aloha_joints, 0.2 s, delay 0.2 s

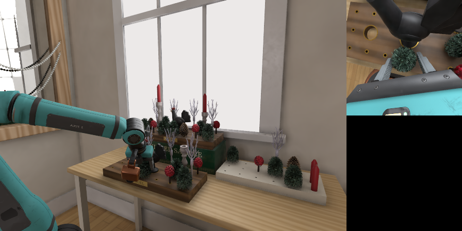R joints 29 -30 138 30 59 108, 404 -80 88, 44 25 -86, 50 -86 0, 65. Camera -162 -694 445, 78 60 -15, 61 -79 -2
[0.506, -0.517, 2.405, 0.527, 1.028, 1.883, 0.59]

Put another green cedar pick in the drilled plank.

[0.507, -0.529, 2.362, 0.511, 1.076, 1.913, 0.59]
